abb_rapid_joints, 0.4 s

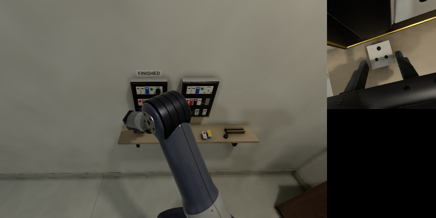R joints -36 46 79 -33 35 62, 575 288 841, 50 -3 -87, -4 -100 1, 54. Torso joints 423. Base. Camera 26 153 1459, 77 -1 -64, -2 -100 0
MoveAbsJ [-36.0,46.0,79.0,-33.0,35.5,62.1], vmax, fine, tool0;
g_MoveTo 53.6;
Set_torso [423.0];
Set_base [0.0,0.0,0.0];

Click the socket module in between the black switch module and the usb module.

MoveAbsJ [-36.2,46.1,78.9,-33.1,35.9,62.7], vmax, fine, tool0;
g_MoveTo 34.9;
Set_base [0.2,0.0,0.0];
